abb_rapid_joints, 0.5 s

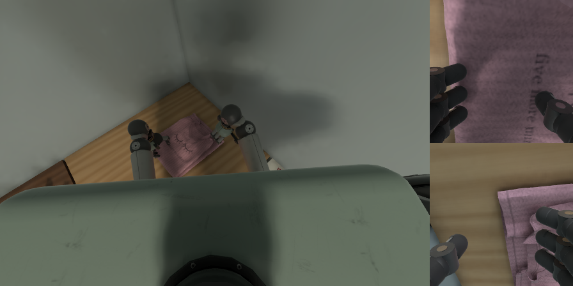R joints -1 -5 -14 110 -29 -101 -83, 457 -73 120, 18 5 -98, -57 82 -6, 64, tips 0 -42 145, 23 40 146, 0 40 146, -23 40 146. L joints -6 -6 12 107 -4 -98 118, 430 269 49, 5 -6 -100, 59 -80 7, 64, tips 0 41 145, 23 -40 147, 0 -40 147, -23 -40 147. Torso joints 864. Base. Head -4 66. Camera 112 -4 787, 40 -3 -91, -7 -100 0
T_ROB_R: MoveAbsJ [-1.4,-5.5,-14.0,110.5,-29.3,-100.8,-83.2], vmax, fine, tool0;
T_ROB_R: g_MoveTo 64.4;
T_ROB_R: Set_thumb [0.0,-41.6,144.8];
T_ROB_R: Set_index [23.0,40.1,146.4];
T_ROB_R: Set_middle [0.0,40.4,146.2];
T_ROB_R: Set_ring [-23.0,40.0,146.2];
T_ROB_L: MoveAbsJ [-5.7,-5.8,12.1,106.6,-4.2,-98.0,117.9], vmax, fine, tool0;
T_ROB_L: g_MoveTo 63.9;
T_ROB_L: Set_thumb [0.0,41.5,144.8];
T_ROB_L: Set_index [23.0,-40.4,146.6];
T_ROB_L: Set_middle [0.0,-40.1,147.1];
T_ROB_L: Set_ring [-23.0,-40.3,146.6];
Set_torso [863.8];
Set_base [0.0,0.0,0.0];
Set_head [-4.0,66.0];

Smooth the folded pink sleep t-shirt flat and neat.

T_ROB_R: g_MoveTo 63.4;
T_ROB_R: Set_thumb [0.0,-42.0,144.8];
T_ROB_R: Set_index [23.0,40.5,146.0];
T_ROB_R: Set_middle [0.0,40.3,146.2];
T_ROB_R: Set_ring [-23.0,39.4,146.3];
T_ROB_L: MoveAbsJ [-6.1,-7.8,14.4,105.2,-4.2,-95.3,115.3], vmax, fine, tool0;
T_ROB_L: g_MoveTo 64.3;
T_ROB_L: Set_thumb [0.0,42.1,145.0];
T_ROB_L: Set_index [23.0,-40.7,146.7];
T_ROB_L: Set_middle [0.0,-39.8,146.4];
T_ROB_L: Set_ring [-23.0,-39.9,146.5];
Set_base [-0.1,0.0,0.0];
Set_head [-4.2,65.9];
